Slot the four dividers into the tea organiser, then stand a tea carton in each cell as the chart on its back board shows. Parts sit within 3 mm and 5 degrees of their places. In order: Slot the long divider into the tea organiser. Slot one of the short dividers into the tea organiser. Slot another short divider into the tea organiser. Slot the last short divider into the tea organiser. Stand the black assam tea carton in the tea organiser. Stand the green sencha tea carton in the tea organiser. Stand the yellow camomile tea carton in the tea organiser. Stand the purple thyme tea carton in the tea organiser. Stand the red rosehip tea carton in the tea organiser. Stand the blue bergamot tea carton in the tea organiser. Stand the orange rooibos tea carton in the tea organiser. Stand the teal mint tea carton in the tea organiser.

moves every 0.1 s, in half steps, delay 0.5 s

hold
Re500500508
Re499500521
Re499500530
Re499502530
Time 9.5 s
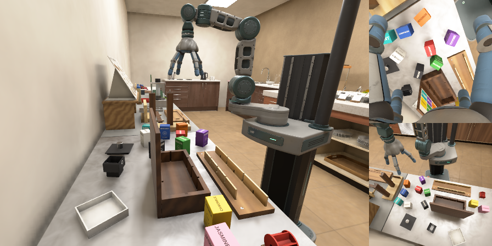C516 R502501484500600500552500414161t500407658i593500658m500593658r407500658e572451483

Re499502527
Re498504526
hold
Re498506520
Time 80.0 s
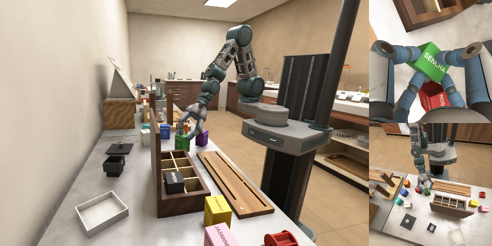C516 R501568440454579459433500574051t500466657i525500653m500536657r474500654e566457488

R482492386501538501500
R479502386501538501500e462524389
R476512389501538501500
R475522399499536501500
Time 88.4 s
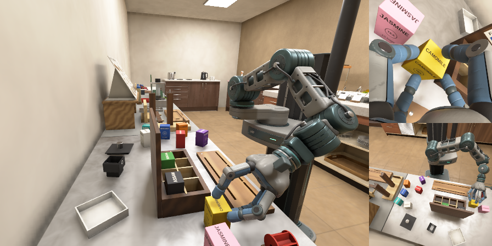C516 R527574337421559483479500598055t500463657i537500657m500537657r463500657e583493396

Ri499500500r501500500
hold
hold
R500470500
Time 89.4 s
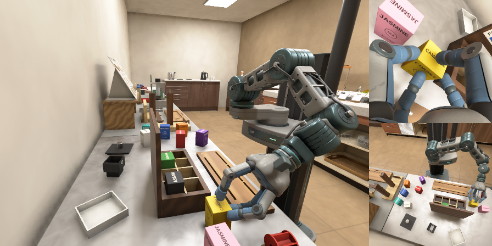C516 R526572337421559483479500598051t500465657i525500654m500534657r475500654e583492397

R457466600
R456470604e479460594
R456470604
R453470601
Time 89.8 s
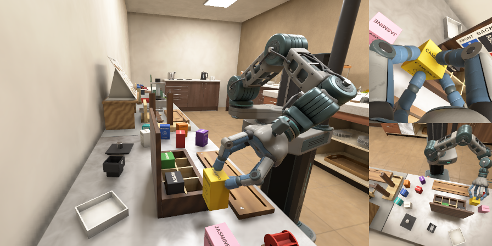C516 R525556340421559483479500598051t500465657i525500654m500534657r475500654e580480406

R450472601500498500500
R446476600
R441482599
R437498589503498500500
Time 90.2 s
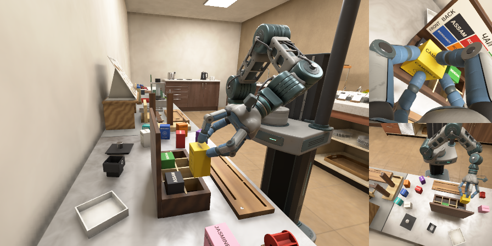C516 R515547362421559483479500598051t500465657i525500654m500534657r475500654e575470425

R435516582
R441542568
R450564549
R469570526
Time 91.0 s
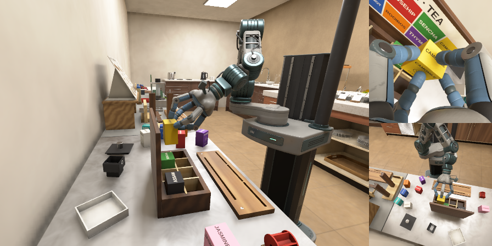C516 R491544401421559482477499597051t500465657i525500654m500534657r475500654e567459456

hold
hold
R501504499499498501500
R503510500497498503500
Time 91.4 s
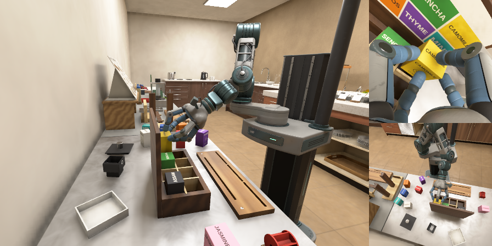C516 R487557405421559482477499597051t500465657i525500654m500534657r475500654e563464450

R503516500
R500518500
hold
R500504500
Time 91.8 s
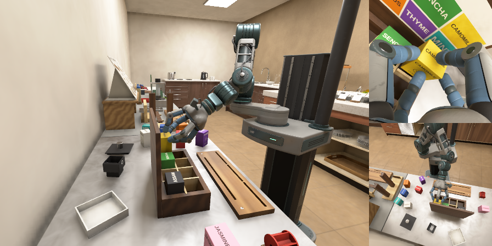C516 R487557405421559482477499597051t500465657i525500654m500534657r475500654e563464449

hold
hold
R500516500
R500530500501500501500
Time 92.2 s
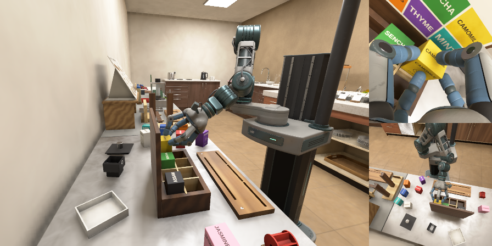C516 R487560405421558480476500597051t500465657i525500654m500534657r475500654e563466447

R500530500
R500518500t500505499m500491497
Rt500502500m500497499
Rt500499500i501500500m500501500r499500500
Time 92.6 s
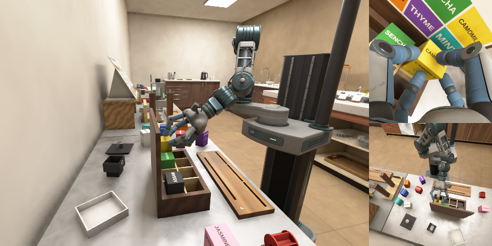C516 R488561405421558480476500597051t500465657i525500654m500534657r475500654e563466447

Rt500498500i503500500m500503500r497500500
hold
hold
Ri504500501r496500501
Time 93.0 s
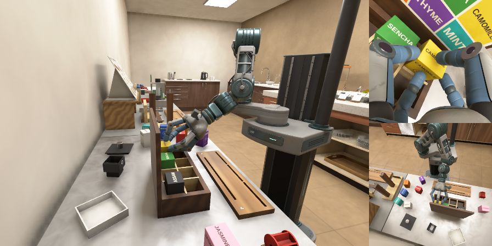C516 R487566405420557481476499597051t500465657i525500654m500534657r475500654e562470443

Ri507500502m500501500r493500502
Ri509500503r491500503
Ri508500503r492500503
Rm500501501
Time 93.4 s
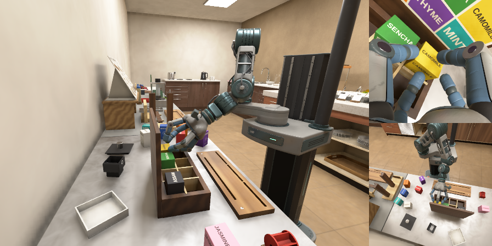C516 R487566405420557481476499597056t500462657i527500654m500537657r473500654e562470443

Rt500499500i503500501r497500501
hold
R500496500
R500476500500498500500i501500500r499500500
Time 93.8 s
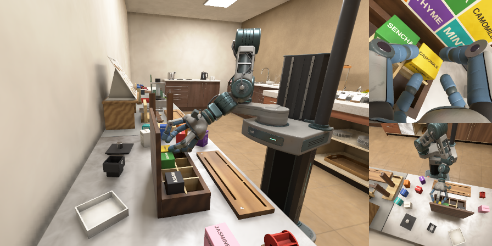C516 R487566405420557481476499597057t500462657i534500656m500538657r466500656e562470443

R502458504500494500500
R505460518500482500500
R509474534503468500500t500495500i505500500m500505499r495500500
R511484544504460498500
R514490546504460498500m500504500e501470595
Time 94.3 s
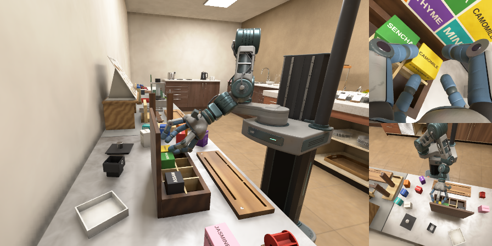C516 R487566405420557481476499597059t500461657i538500657m500539658r462500657e562470443

R515494545504460498500e502482593
R515496545504460498500e506490595
R514494544501460499500e499494588
R515494542501458499500e495500578
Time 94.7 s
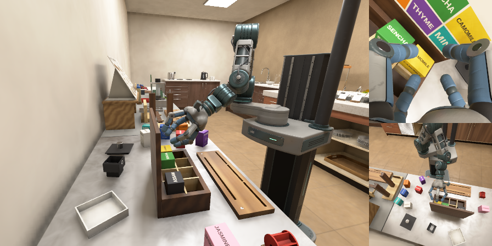C516 R489559408423557471464498593060t500460657i539500657m500539658r461500657e563463454

R515496542503458497500
R515496542503458497500
R515498542501458499500
R515500542503458500500
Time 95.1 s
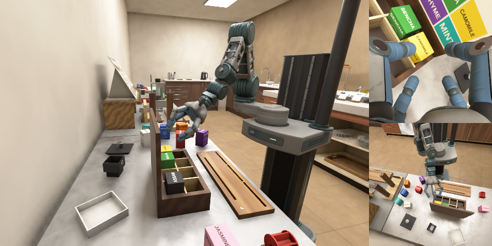C516 R492557417435559453439495579068t500456657i543500657m500543658r457500657e563458473

R516500544503458500500
R516500544503460497500
R516500544503460497500
R516502541504460498500
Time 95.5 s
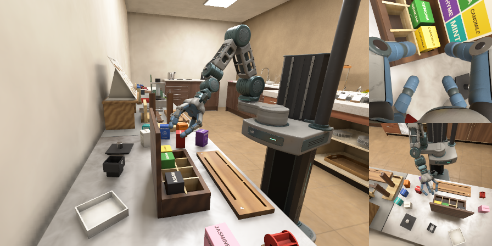C516 R496556425451561438419494558068t500456657i543500657m500543658r457500657e562458488

R516504541504458498500
R516504541504460498500
R516504541503460497500
R519502538503460497500
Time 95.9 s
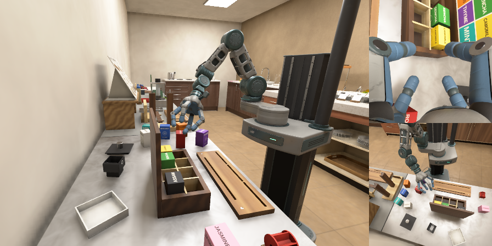C516 R500556434471563428406493533068t500456657i543500657m500543658r457500657e558462497

R516504538504460498500
R516504538504460498500
R518504536504460498500
R518504536504460498500
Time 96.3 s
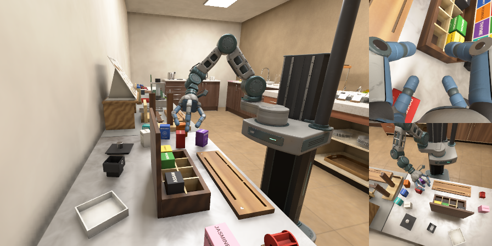C516 R504557442493565425400493504068t500456657i543500657m500543658r457500657e553466504

R519504538504460498500
R519504538504460498500
R519506535504460498500
R519506535504460498500
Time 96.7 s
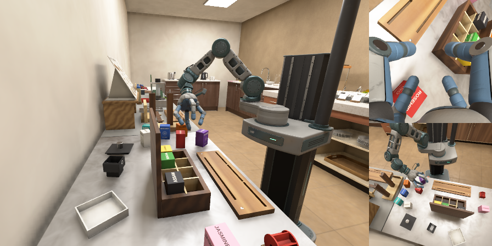C516 R509557451515567427403494475068t500456657i543500657m500543658r457500657e546470507

R519506535504460498500e469504487
R521508534504462498500e471494481
R519510526504462498500e476498479
R515512522504466498500e481506482
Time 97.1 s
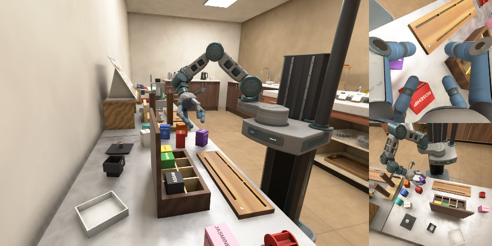C516 R513558458533569435413495451068t500456657i543500657m500543658r457500657e539475509

R509510514504480498500e488502486
hold
hold
hold
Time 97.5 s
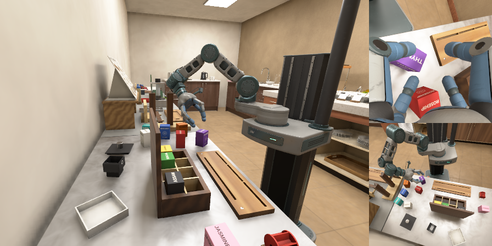C516 R518559467552570451433497426068t500456657i543500657m500543658r457500657e533476507

R500530494
R500558492501498501500
R500564494
R497550497
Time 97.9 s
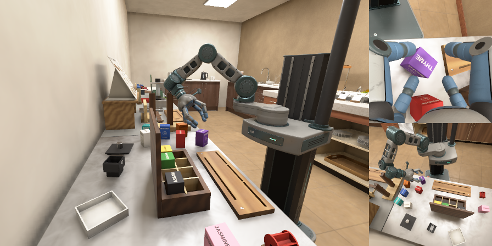C516 R520561471559570461445500416068t500456657i543500657m500543658r457500657e530477504

R499528499
hold
R500500500
Rt500504500i495500500m500495500r505500500
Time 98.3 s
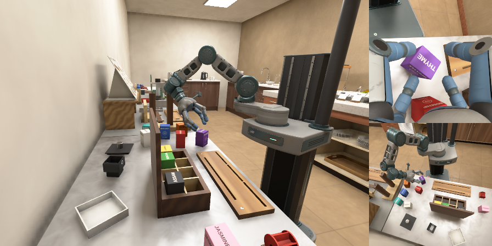C516 R520567470559571461446500416068t500456657i543500657m500543658r457500657e529480504

hold
Rt500504500m500495500r505500500
Rt500504500i495500500m500495500r505500500
Rt500504500i496500500m500496500r504500500
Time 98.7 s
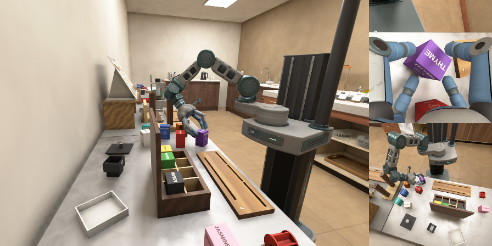C516 R520574469559571462446500416068t500456657i543500657m500543658r457500657e528484504

Rt500504500m500497500
Rt500502500i497500499m500496499r503500499
Rt500504499i493500498m500491497r507500498
Rt500507497i489500496m500486495r512500496
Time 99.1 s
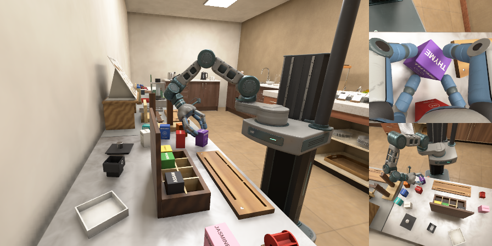C516 R520574469559571462446500416060t500460657i539500657m500539658r461500657e528484504

Rm500488496
Rt500508498i493500498m500487497r508500498
Rm500488496
Rr502500500
Rm500488496
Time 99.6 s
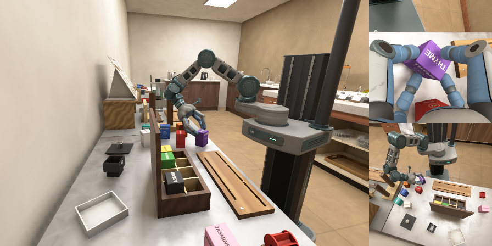C516 R520574469559571462446500416053t500464657i533500657m500535657r467500657e528484504

hold
hold
R500476500500504500500
R500452500500508500500
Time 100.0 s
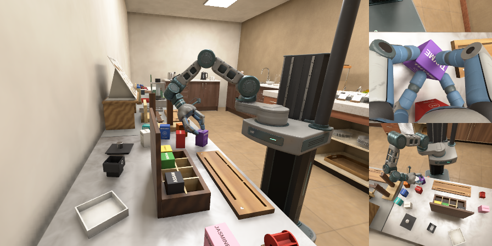C516 R520574469559571462446500416051t500464657i524500653m500534657r477500654e528484504

R501444499500520500500
R503446494499532499500
R500448489499538499500
R500452480499540499500
R498458470499540499500
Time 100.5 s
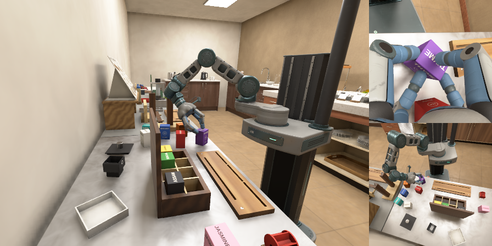C516 R520571469558571461444500417051t500464657i523500653m500534657r477500654e529482504

R498464465500540500500
R495472459500540500500e548470496
R495478453499540499500
R495484451499540499500
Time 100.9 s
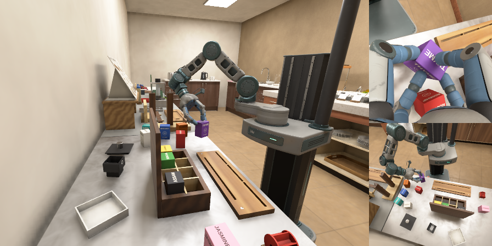C516 R520559467548571449427500432051t500464657i523500653m500534657r477500654e536473507

R493488449499538501500
R493492449499538501500
R493494449500540500500
R492496448500540500500
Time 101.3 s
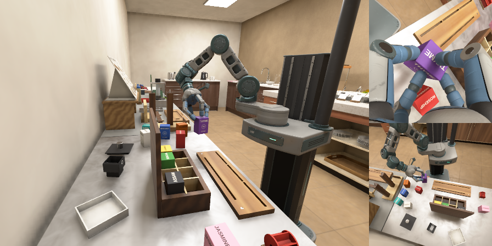C516 R518553460533571438412500453051t500464657i523500653m500534657r477500654e546465506

R493496446500540500500
R492498448499540501500m501488496r501499499
R492500448500540500500
R492500448500540500500e541488478
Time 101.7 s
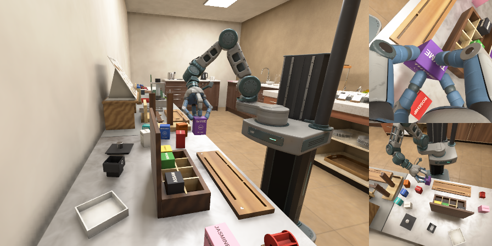C516 R516550448512571430401500484051t500464657i523500653m500534657r477500654e555460503

R493500446501540501500m501488496r501499499e542492482
R493500446501540501500m501488496r501499500e538494481
R492502445500540500500m501488496r500499500e531494480
R489502445500540500500m501488496r500498500e521500478
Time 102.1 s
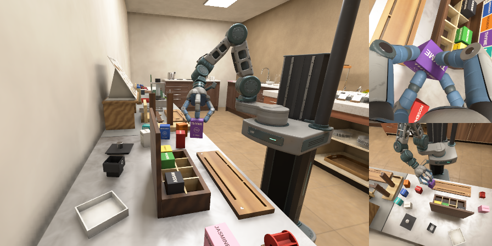C516 R514550437491571430401500513051t500464657i523500653m500534657r477500654e563455497

R490502446501540501500m501488496r500498500e515498473
R492502445501540501500m502488496r501498500
R490502444500540500500m502488496r501498500
R489502445499540501500m502488496r501498500
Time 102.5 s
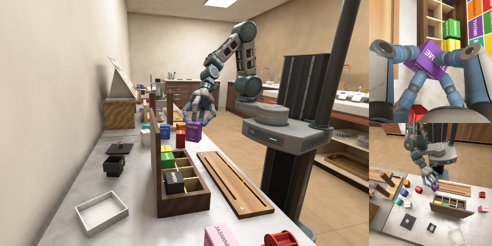C516 R512550427474571435407500538051t500464657i523500653m500534657r477500653e571453492

R489504445500540503500m502488496r500498499
R490506444501540501500m502488496r500498499
R489506442501540501500m502488496r500498500
R490508444501540501500m502488496r500498500
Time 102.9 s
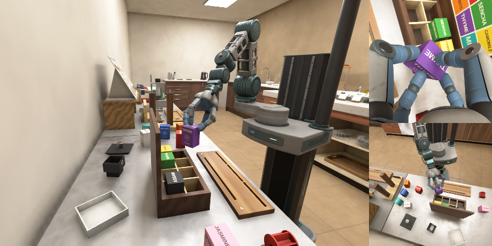C516 R509551414454572447424500565051t500464657i523500653m500534657r477500653e574452486

R492512445500540500500m502489496
R493520455500536500500m502489496
R495526468501528501500m502488496
R497522483501516501500m502488496
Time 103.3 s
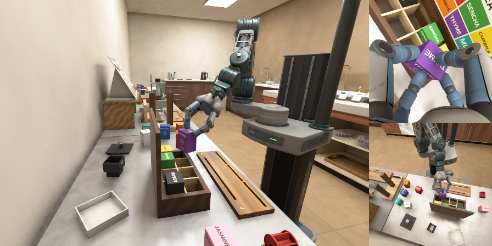C516 R506551403441571462446500584051t500464657i523500653m500534657r477500653e570453473

R497512494m502489496
R499504501m502489496
Rm502489496
Rm502488496
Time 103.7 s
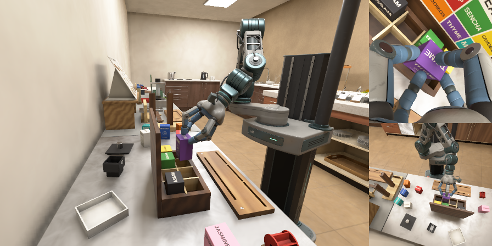C516 R504555394433571479470500595051t500464657i523500653m500534657r477500653e568458454

Rm502488496
Rm502488496
R500504500m502489496
R500510500499502501500m502489496
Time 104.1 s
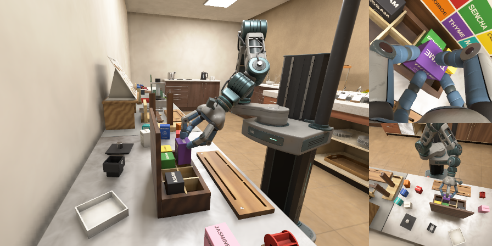C516 R504557392432571482475500597051t500464657i523500653m500534657r477500653e567461447

R500516500m502489496
R500518500m502488496
Rm502488496
Rm502489496
R501500501m502489496
Rm502489496
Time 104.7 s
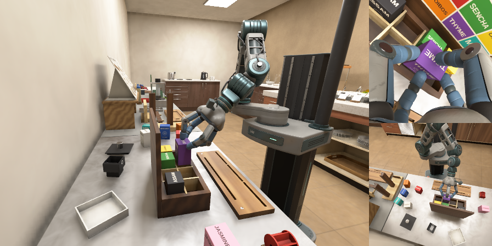C516 R504558392432571483475500597051t500464657i523500653m500534657r477500653e567462447

R500504500m502489496
R500518500m502489496
R500534500501500499500m502489496
R500542500m502489496e498524482
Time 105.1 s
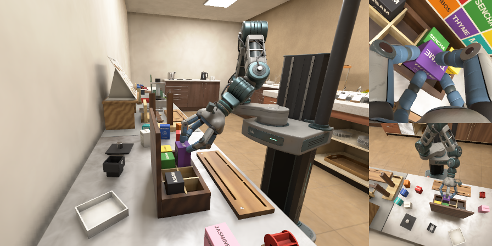C516 R504560392431570483476500597051t500464657i523500653m500534657r477500653e567463445

R500538500m502489496e498524482
R500526500t500508497m502489496
R500516497t500506498m501491497
R500508500t500502499m500497499
Rt500498500i501500500m500501500r499500500
